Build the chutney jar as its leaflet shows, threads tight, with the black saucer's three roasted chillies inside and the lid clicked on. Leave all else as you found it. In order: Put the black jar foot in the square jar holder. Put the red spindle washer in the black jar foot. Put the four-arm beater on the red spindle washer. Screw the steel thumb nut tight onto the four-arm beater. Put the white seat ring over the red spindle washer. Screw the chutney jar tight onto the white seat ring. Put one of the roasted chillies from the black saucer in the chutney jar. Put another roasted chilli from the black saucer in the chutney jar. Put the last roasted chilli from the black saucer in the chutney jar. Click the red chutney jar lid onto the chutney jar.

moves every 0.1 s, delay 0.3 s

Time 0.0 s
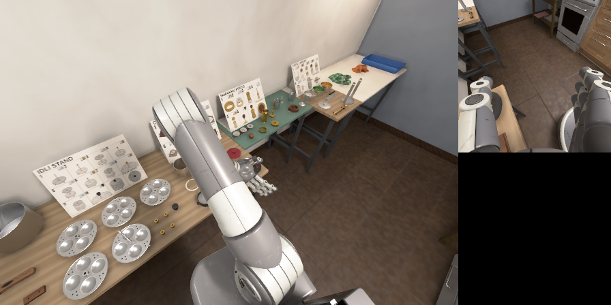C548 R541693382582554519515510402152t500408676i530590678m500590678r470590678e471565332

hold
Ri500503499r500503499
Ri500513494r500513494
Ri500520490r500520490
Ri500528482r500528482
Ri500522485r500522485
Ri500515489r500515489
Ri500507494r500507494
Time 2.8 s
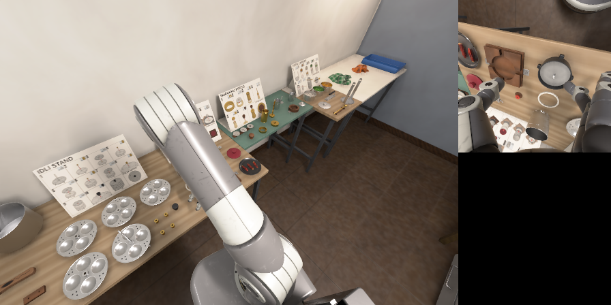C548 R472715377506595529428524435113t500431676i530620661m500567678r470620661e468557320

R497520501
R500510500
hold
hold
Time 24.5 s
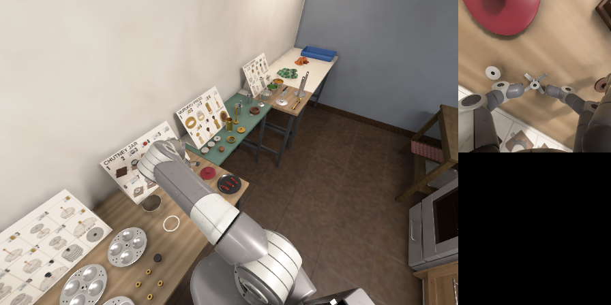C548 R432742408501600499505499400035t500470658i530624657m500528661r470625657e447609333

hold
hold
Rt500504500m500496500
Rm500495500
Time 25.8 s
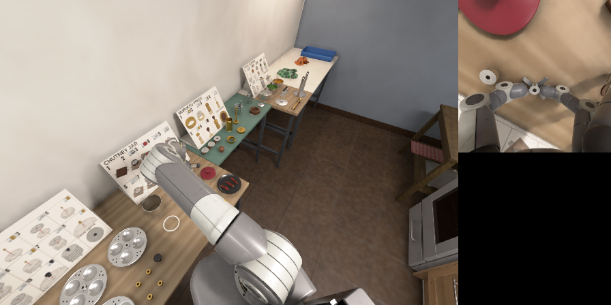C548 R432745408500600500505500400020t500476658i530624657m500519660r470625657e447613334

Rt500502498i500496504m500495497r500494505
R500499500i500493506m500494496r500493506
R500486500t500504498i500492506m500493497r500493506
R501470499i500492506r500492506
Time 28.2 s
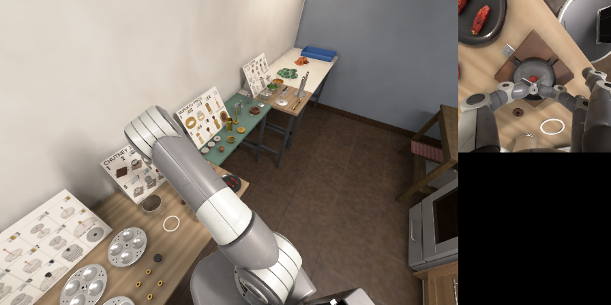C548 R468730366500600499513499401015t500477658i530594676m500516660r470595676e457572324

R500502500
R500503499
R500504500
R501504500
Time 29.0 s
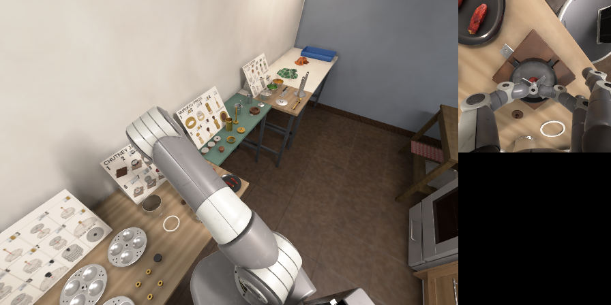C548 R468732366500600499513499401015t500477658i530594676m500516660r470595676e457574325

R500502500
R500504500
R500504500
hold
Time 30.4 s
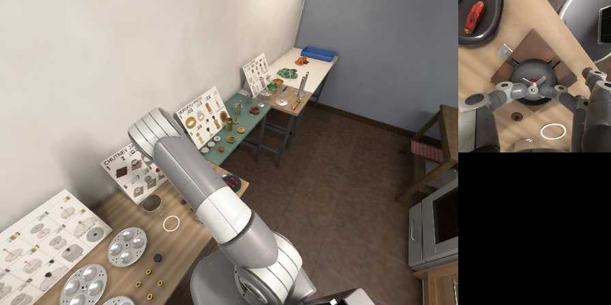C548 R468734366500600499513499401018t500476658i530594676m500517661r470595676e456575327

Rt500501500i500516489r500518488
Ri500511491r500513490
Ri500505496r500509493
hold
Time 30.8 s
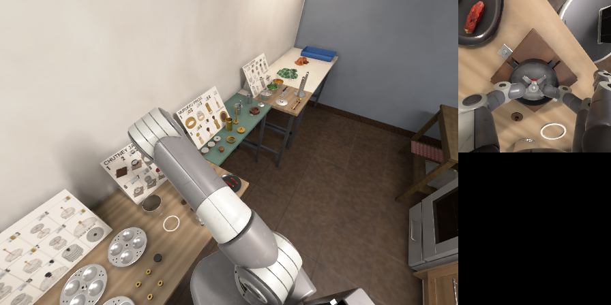C548 R468734366500600499513499401028t500473658i530613666m500524661r470613666e456575327

Rr500503498
Ri500505496
Ri500505495
R500492500t500497500i500504496m500503500
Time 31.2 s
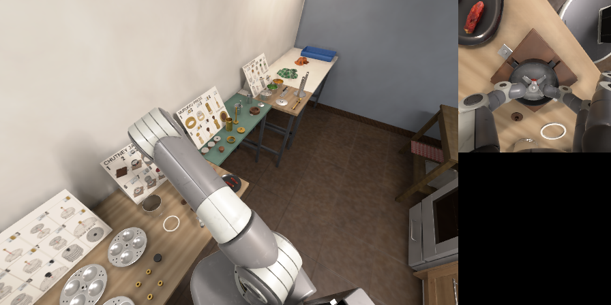C548 R468734366500600499513499401027t500473658i530619662m500524661r470624658e456575327

R500478500i500504496r500501499
R498470505503494501500
R493472514507483503500t500499500
R490481521509475503500e526478505
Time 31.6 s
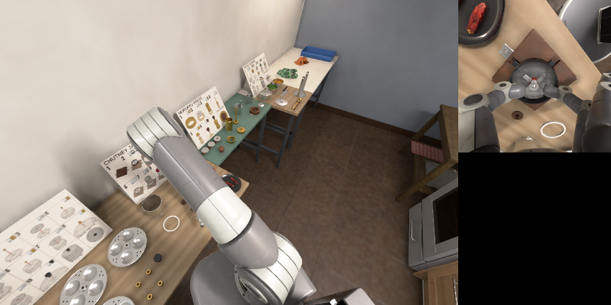C548 R468733366500600499513499401028t500473658i530621660m500524661r470624658e457574326

R489492523510473502500m500500499r500502498e535485519
R489498524511473502500
R487499526511471501500
R486499528511468499500
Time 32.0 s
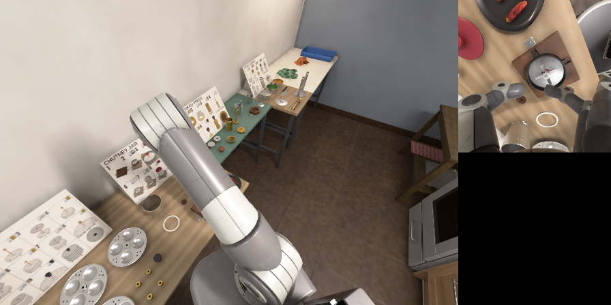C548 R465721373495599510540511409033t500471658i530621660m500527661r470623658e463564323

R484499530511467497500i500505496
R484499531510467495500
R483500531508467494500
R483500531507466493500i500501499
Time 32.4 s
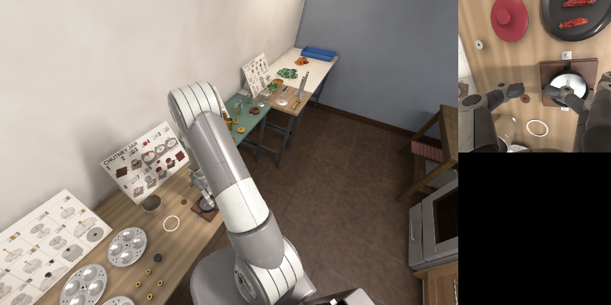C548 R459721385489597522576523439033t500471658i530621660m500527660r470623659e479562334

R484502531506466492500
R484503531504467491500
R484506531502467490500
R483508531500467489500e477529504
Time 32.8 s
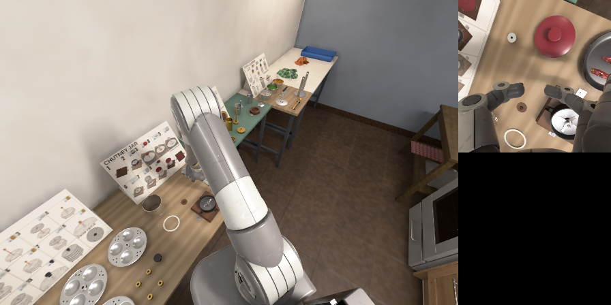C548 R452721399486595526598518489033t500471658i530625656m500527660r470623659e479566338

R484511532496468489500e474537505
R484513531494469489500e480543510
R486513527493472491500e487545513
R489513523492476492500e494546514
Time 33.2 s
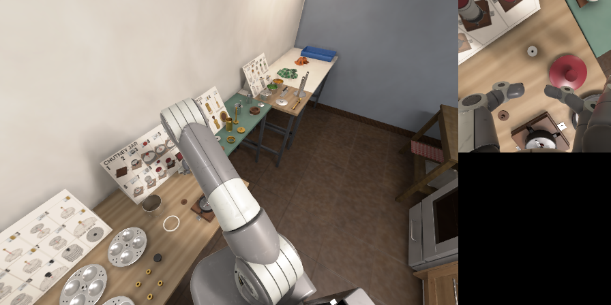C548 R444724412489597520592502539033t500471658i530625656m500527660r470623659e470577340

R489513520493479494500e501546517
R492515517494483496500e505544516
R494514511496488498500
R498508505498494499500
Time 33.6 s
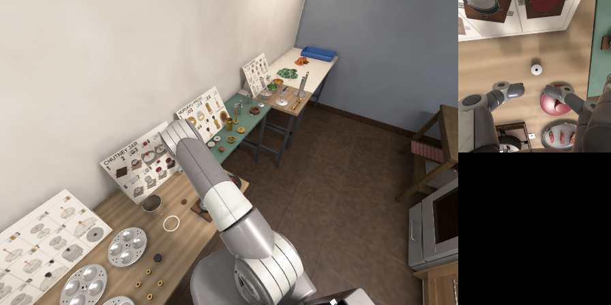C548 R439730423497600505568498573033t500471658i530625656m500527660r470623659e463597345

hold
hold
hold
R500508500t500499500m500502500
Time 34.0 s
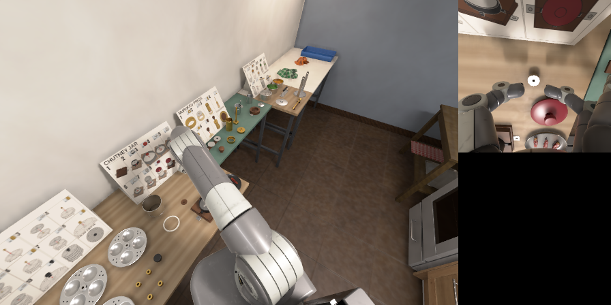C548 R437735427501600499556500583033t500471658i530625656m500527660r470623659e465612350

R500516500
R501518500
R500514501t500499500
R500512500
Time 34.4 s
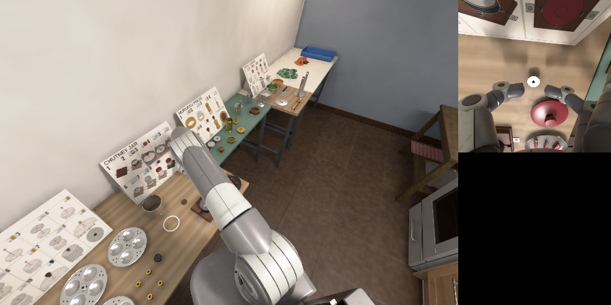C548 R437737427500600500556500583034t500470658i530625656m500528660r470623659e465613350

R500511500
R500507500
hold
hold
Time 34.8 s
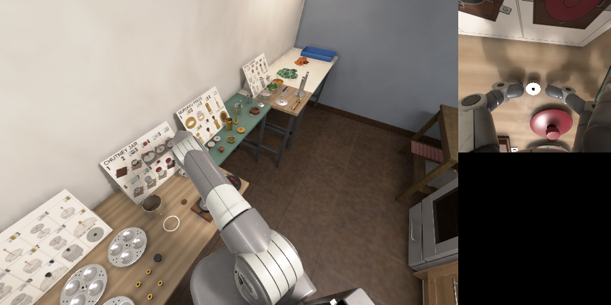C548 R437744427500600499556500583035t500470658i530625656m500529660r470623659e466619351

Rt500505500m500496500r500502498
Rm500495500
Rt500505500
Rt500503500m500495500
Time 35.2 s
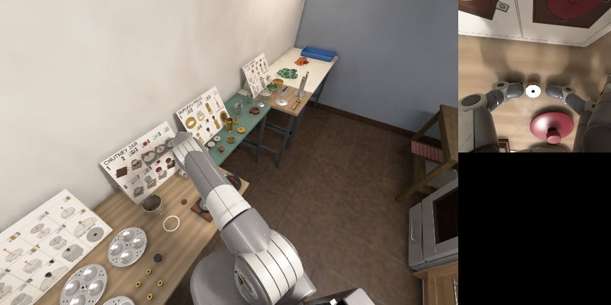C548 R437745427500600500556500583035t500470658i530625656m500529660r470623659e466620351

Rt500502500m500495500
Rt500503500m500495500
Rt500503500m500495500
Rt500500499m500499500
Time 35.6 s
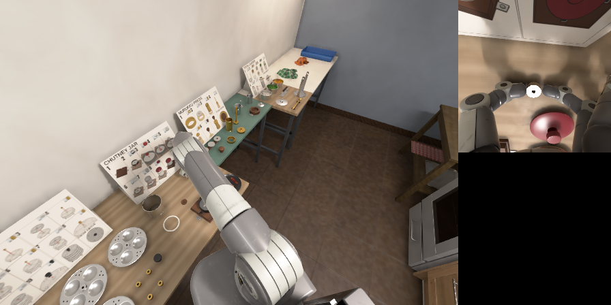C548 R437745427500600500556500583025t500475658i530625656m500523660r470622659e466620351

Rt500501498i500498502m500496498r500502498
Rt500504497i500494505m500492496r500498502
R501498500t500506497i500493506m500489494r500494505
R501486499i500493506r500492507
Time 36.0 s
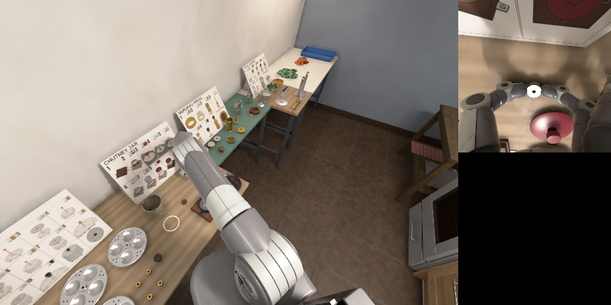C548 R437745427500600500556500583021t500476658i530625657m500520660r470622659e466620351

R501474497502500501500t500507497i500492506m500490495r500492506e491471492
R504474491504499502500i500492506m500490496r500493505
R508481484506498503500i500492506r500494504
R510484482508498504500t500507498i500492505r500494504
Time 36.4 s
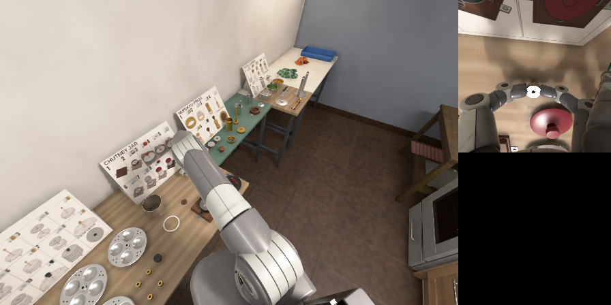C548 R437741427500600500556500583018t500476657i530618663m500518659r470615666e465618350

R511484479509498504500i500493505m500489495
R513484474509497504500i500496502r500496502
R515485470509496504500i500496502
R519487465509496503500i500501499r500497501
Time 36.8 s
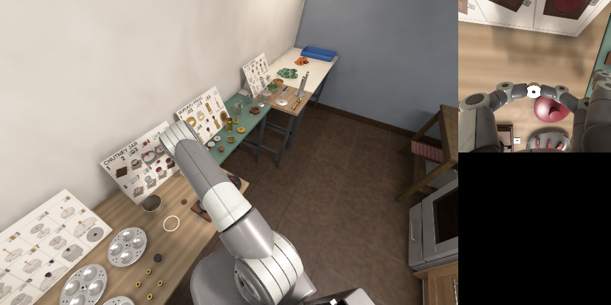C548 R440732421494599511554494584018t500477657i530608670m500518660r470607670e462598345

R523489459507496502500r500496502
R524491455504495501500r500495503
R524495455500494499500r500495503
R523498456496494497500
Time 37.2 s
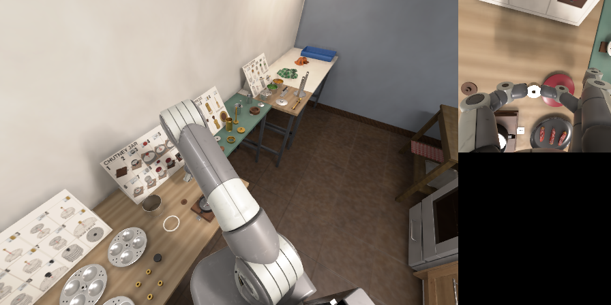C548 R447726407488596524550485585018t500477657i530601675m500518660r470603673e469578340

R522499456493495495500
R521500457490495493500
R521501460487495492500
R518503467486496492500
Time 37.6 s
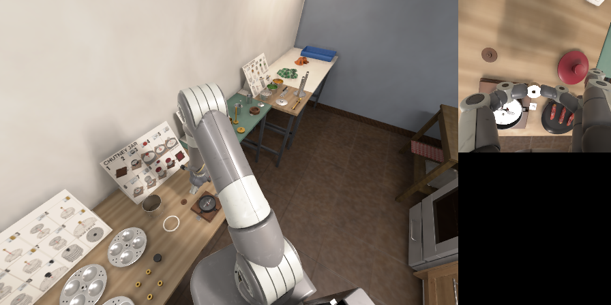C548 R458723387488597523542484589018t500477657i530603673m500518660r470598675e482566339

R515507473487496492500
R509513483491498494500
R504518494
R501514500498500499500
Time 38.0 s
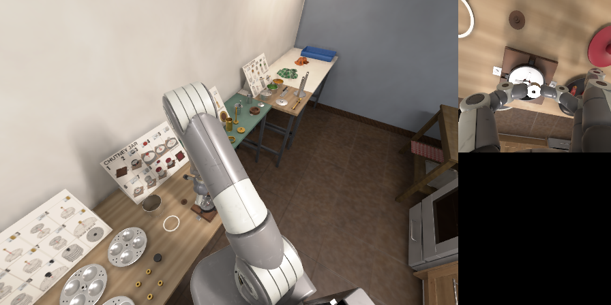C548 R466724370497600505534496594018t500477657i530603673m500518660r470598676e476562333

hold
hold
hold
R500500500501500500500
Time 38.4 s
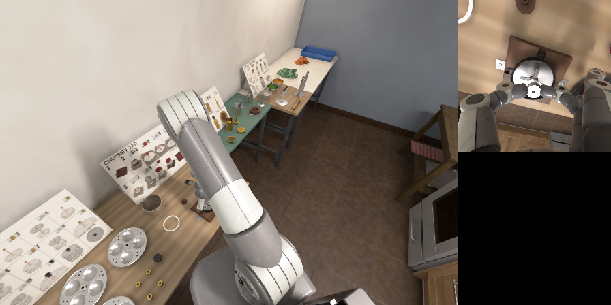C548 R468730367501600499533501595018t500477657i530603673m500518660r470598676e472568334

hold
hold
R499503500
R499505500
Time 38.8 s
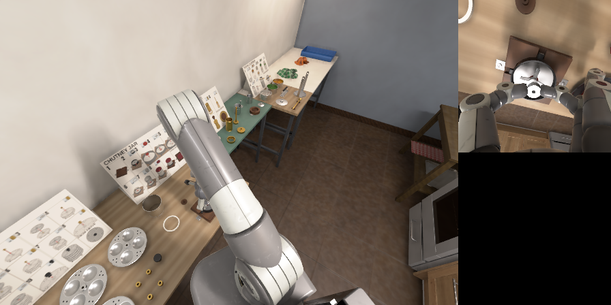C548 R468730367501600500533500595018t500477657i530603673m500518660r470598676e471568334

R500506500
R500504500
R500502500
hold
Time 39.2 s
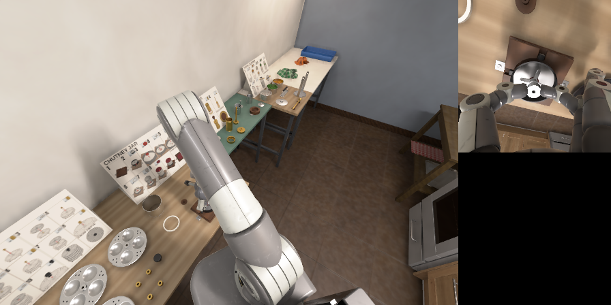C548 R468732367501600500533500595018t500477657i530603673m500518660r470598676e471569335

hold
R500501500500523501500
R500501500500546500500
R500501500500553500500
R500501500500554500500
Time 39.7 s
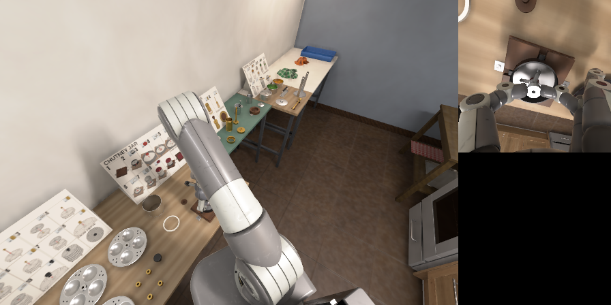C548 R468732367501600500533500595017t500477658i530603673m500518659r470598676e471569336

R500501500500554500500
R500501499500554499500
R500501499501554499500
R500501499501554500500
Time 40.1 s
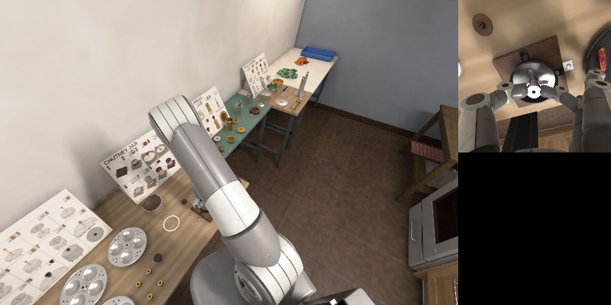C548 R468732367500600500588500547017t500477657i530603673m500518659r470598676e466571332

R500501499500553500500
R499501499500552500500
R499501499500550499500
R499501499500549500500
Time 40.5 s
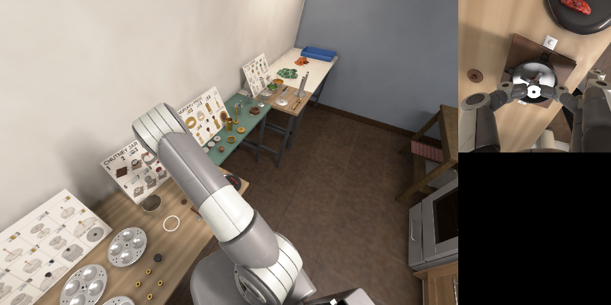C548 R468732366500600500594500466017t500477657i530603673m500518659r470598676e459573327

R499501500500549500500
R499501500500549500500
R499501500500549499500
R499501500500549499500
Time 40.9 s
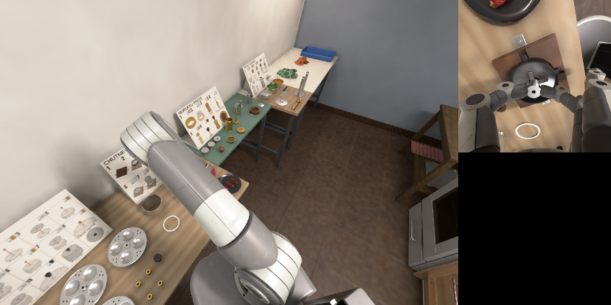C548 R468733366500600500543500410017t500477657i530603673m500518659r470598676e453575323

R499501500500548500500
R499501500500548500500
R499501500500547499500
R498501500500547499500
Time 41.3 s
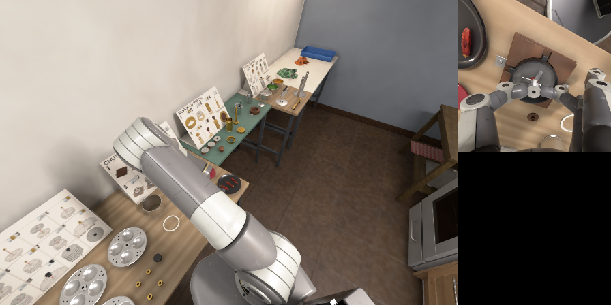C548 R468733366501600500470500405017t500477657i530603673m500518659r470598676e450578320

R499501501500547500500
R499501501500546500500
R499501501500546500500
R499501501501547500500
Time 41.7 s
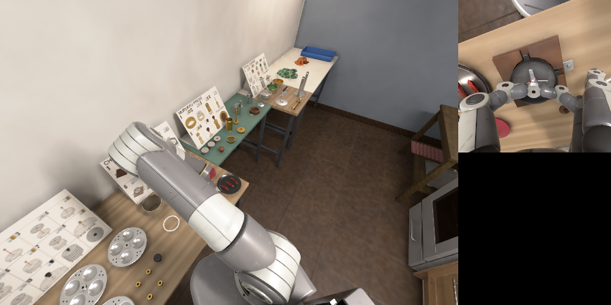C548 R468733366501600500414500449017t500477658i530603673m500518659r470598676e447579319

R499501501500547500500
R499501501500546500500
R499501501500546500500
R500501501500547500500
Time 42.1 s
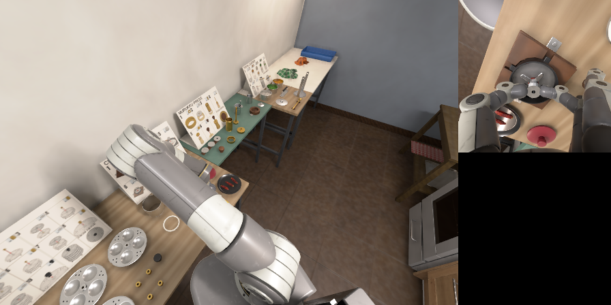C548 R467733366500600500402500519017t500477658i530603673m500518659r470598676e446580318

R500501501500548500500e495505497
R500501501500548500500
R500501501500548500500
R500501501500549500500
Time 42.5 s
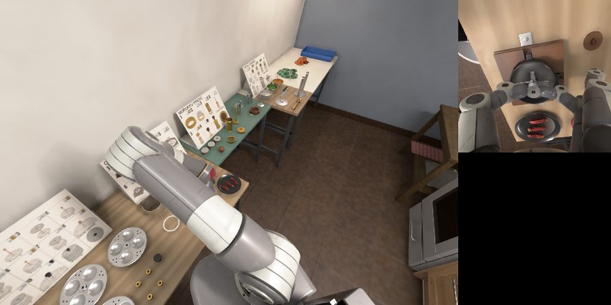C548 R467733367500600500438500579017t500477658i530603673m500518659r470598676e445581317

R500501501500540500500
R500501501500520500500
hold
hold
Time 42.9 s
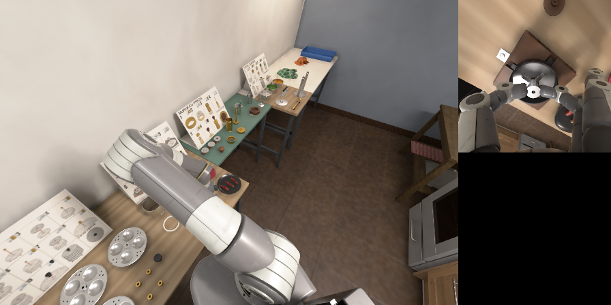C548 R468733367500600500509500600017t500477658i530603673m500518659r470598676e444582316

Rt500505498i500504497m500491496
Rt500502499i500502499m500496498
Rt500499500i500501500m500501500
Rt500498500m500502500
Rt500497500m500503500
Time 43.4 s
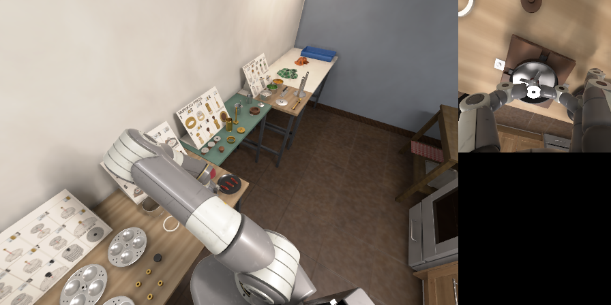C548 R468733367500600500526500596018t500477658i530603674m500518659r470598676e444582317

Rt500496500i500499500m500504500
Rt500496500i500510494m500506500r500512493
Ri500514490r500515491
Rt500500501i500515490r500516490
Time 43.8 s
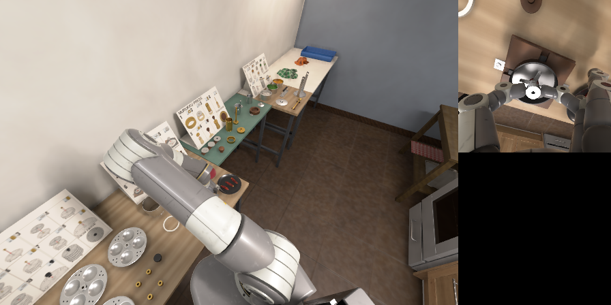C548 R468733367500600500526500597022t500474658i530603673m500520659r470598676e444582317

Rt500501500i500513490r500513490
R500500500500498500500i500509493m500500501r500511491
R500500500500481500500i500506495r500509492
R499500500500462500500i500503497r500507495
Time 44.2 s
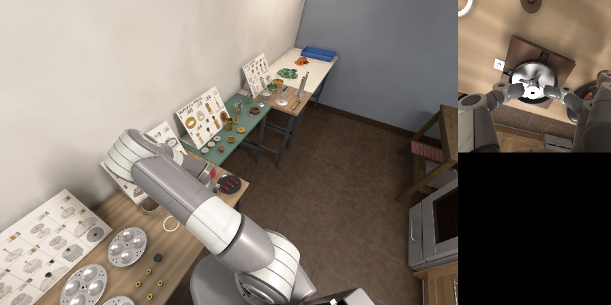C548 R468733367500600500526500597031t500471658i530617664m500525659r470613667e444582317

R499500500500454500500
R499500499499452500500e498502498
R500500499499452500500i500504497
R500500499500452500500
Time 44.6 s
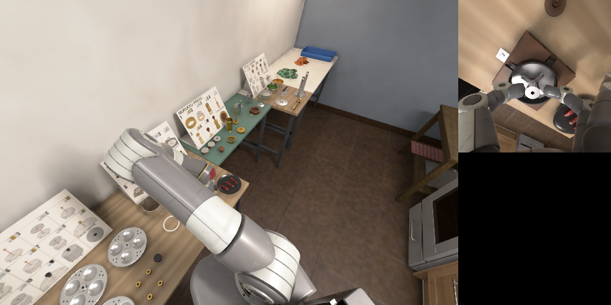C548 R467733367500600500488500599030t500472658i530623659m500525660r470624658e445582317

R500500500500452500500i500503497
R500500499500453500500
R499500499500453500500
R500500499500452500500e507494505
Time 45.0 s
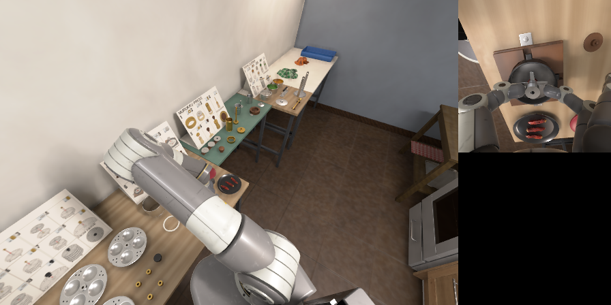C548 R467733367500600500424501565030t500472658i530624657m500525660r470624657e445582317

R500500499500452500500
R501499500500453500500
R500499499500452500500
R500500499500452500500
